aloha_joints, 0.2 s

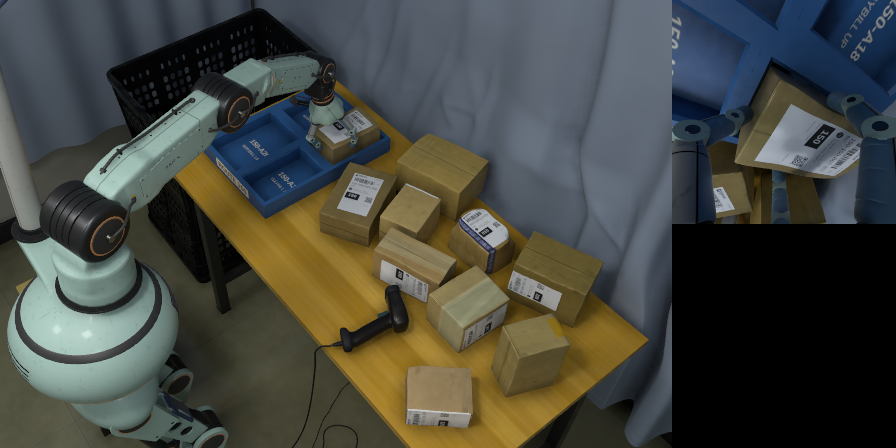R joints -18 76 36 -6 53 20, 701 215 88, 19 0 -98, 98 1 19, 96, tips 0 -45 146, 58 25 147, -55 24 147. Torso joints 306. Base. Camera -182 -999 1467, 39 53 -76, 80 -60 -1
[-0.307, 1.320, 0.621, -0.102, 0.930, 0.346, 0.68, 0.000, -0.045, 0.146, 0.058, 0.025, 0.147, -0.055, 0.024, 0.147, 0.306, 0.000, 0.000, 0.000]

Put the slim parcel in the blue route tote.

[-0.307, 1.329, 0.614, -0.103, 0.923, 0.347, 0.57, 0.000, -0.044, 0.147, 0.032, 0.021, 0.147, -0.029, 0.019, 0.146, 0.306, 0.000, 0.000, 0.000]
